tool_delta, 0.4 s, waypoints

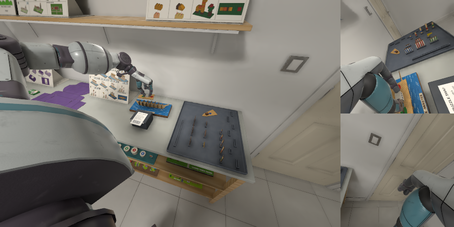R 556 143 93, 0 100 0, 74 0 68, 119, tips 21 -14 152, 30 130 154, 6 130 155. L -168 471 691, 3 100 0, -100 3 2, 6, tips 21 -39 153, 24 -77 154, 9 -55 79. Base. Head 48 44. Camera 640, 0 69 72, 100 0 0

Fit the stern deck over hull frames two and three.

R500501500500500500500 L462535552498501523494t501493499i501507498m500500500 B500500500
